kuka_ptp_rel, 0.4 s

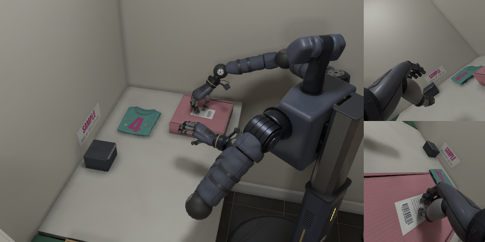R joints 80 23 -100 68 111 -41 -39, 614 -23 83, 0 3 -100, 31 95 3, 15, tips 15 31 124, 21 62 126, 4 61 125, -13 62 121, -28 64 109. L joints 8 51 -59 143 -58 -93 82, 422 240 190, 74 27 -62, -58 -22 -79, 70, tips 15 -4 125, 21 -89 125, 4 -89 125, -12 -89 122, -27 -91 108. Torso joints 678. Base. Camera -474 1068 1264, 58 -51 -63, -66 -75 0

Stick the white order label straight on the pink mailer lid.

R: PTP_REL {A1 0.18, A2 3.19, A3 -0.38, A4 4.98, A5 -1.30, A6 1.52, A7 1.82}
R: GRIP(18.1)
L: GRIP(70.0)
